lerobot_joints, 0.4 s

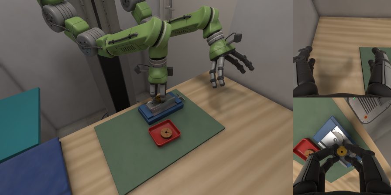R joints -31 11 35 62 127 138 18, 491 47 89, -1 0 -100, -77 64 0, 14, tips 18 -16 146, 18 14 146, -18 14 146, -18 -15 146. L joints 16 -14 47 77 34 -78 96, 625 303 147, 71 1 -70, 1 -100 0, 126, tips 18 82 142, 18 -82 142, -18 -82 142, -18 82 142. Torso joints 753. Base. Camera 887 -194 494, -68 31 -66, 49 87 -9
{"right_j1.pos": -30.8, "right_j2.pos": 10.6, "right_j3.pos": 34.9, "right_j4.pos": 62.4, "right_j5.pos": 127.2, "right_j6.pos": 138.4, "right_j7.pos": 17.9, "right_grip.pos": 11, "right_thumb_x.pos": 18.4, "right_thumb_y.pos": -15.7, "right_thumb_z.pos": 146.4, "right_index_x.pos": 18.4, "right_index_y.pos": 14.2, "right_index_z.pos": 146.1, "right_middle_x.pos": -18.4, "right_middle_y.pos": 13.7, "right_middle_z.pos": 146.0, "right_ring_x.pos": -18.4, "right_ring_y.pos": -14.9, "right_ring_z.pos": 145.9, "left_j1.pos": 15.9, "left_j2.pos": -14.5, "left_j3.pos": 47.3, "left_j4.pos": 77.3, "left_j5.pos": 34.0, "left_j6.pos": -78.2, "left_j7.pos": 96.1, "left_grip.pos": 100, "left_thumb_x.pos": 18.4, "left_thumb_y.pos": 82.1, "left_thumb_z.pos": 142.1, "left_index_x.pos": 18.4, "left_index_y.pos": -82.1, "left_index_z.pos": 141.7, "left_middle_x.pos": -18.4, "left_middle_y.pos": -82.1, "left_middle_z.pos": 142.1, "left_ring_x.pos": -18.4, "left_ring_y.pos": 81.6, "left_ring_z.pos": 141.9, "t1.pos": 752.8, "forward.pos": 0.0, "left.pos": 0.0, "turn_left.pos": 0.0}

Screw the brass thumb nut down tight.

{"right_j1.pos": -30.8, "right_j2.pos": 8.9, "right_j3.pos": 37.8, "right_j4.pos": 59.3, "right_j5.pos": 129.9, "right_j6.pos": 134.7, "right_j7.pos": -9.8, "right_grip.pos": 4, "right_thumb_x.pos": 18.4, "right_thumb_y.pos": -10.6, "right_thumb_z.pos": 146.6, "right_index_x.pos": 18.4, "right_index_y.pos": 10.0, "right_index_z.pos": 147.0, "right_middle_x.pos": -18.4, "right_middle_y.pos": 9.2, "right_middle_z.pos": 146.7, "right_ring_x.pos": -18.4, "right_ring_y.pos": -10.6, "right_ring_z.pos": 147.0, "left_j1.pos": 15.9, "left_j2.pos": -14.4, "left_j3.pos": 47.3, "left_j4.pos": 77.3, "left_j5.pos": 34.0, "left_j6.pos": -78.2, "left_j7.pos": 96.1, "left_grip.pos": 100, "left_thumb_x.pos": 18.4, "left_thumb_y.pos": 82.3, "left_thumb_z.pos": 141.6, "left_index_x.pos": 18.4, "left_index_y.pos": -82.1, "left_index_z.pos": 141.6, "left_middle_x.pos": -18.4, "left_middle_y.pos": -81.2, "left_middle_z.pos": 142.5, "left_ring_x.pos": -18.4, "left_ring_y.pos": 81.3, "left_ring_z.pos": 142.4, "t1.pos": 752.8, "forward.pos": 0.1, "left.pos": 0.2, "turn_left.pos": 0.0}
